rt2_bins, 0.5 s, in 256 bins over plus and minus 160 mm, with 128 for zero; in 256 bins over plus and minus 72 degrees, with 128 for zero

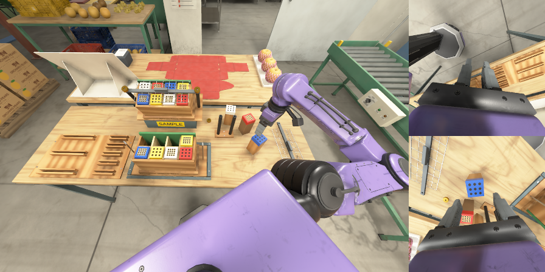R 285 -443 188, 0 1 -100, -16 99 1, 72. L 309 384 322, 0 0 -100, 94 35 0, 26. Base. Head -31 57. Camera 111 -36 665, 47 -28 -83, -51 -86 0

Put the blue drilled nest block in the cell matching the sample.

0 128 127 115 128 128 126 60 128 128 128 128 128 128 185 128 128 128 128 128
